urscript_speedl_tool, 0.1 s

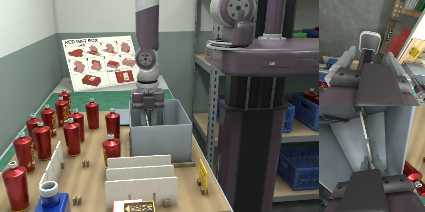R -35 371 858, 1 100 0, -99 1 -12, 18. L 438 206 615, 0 100 0, -99 0 -11, 94. Base. Camera 1277, 0 33 94, 100 0 0

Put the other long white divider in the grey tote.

speedl(in_tool([-0.002, -0.001, -0.192, 0.00, 0.00, 0.00]), a=5) # right
rq_move(205) # right
speedl(in_tool([0.000, 0.000, 0.000, 0.00, 0.00, 0.00]), a=5) # left
rq_move(0) # left
set_base([0.000, 0.000, 0.00])
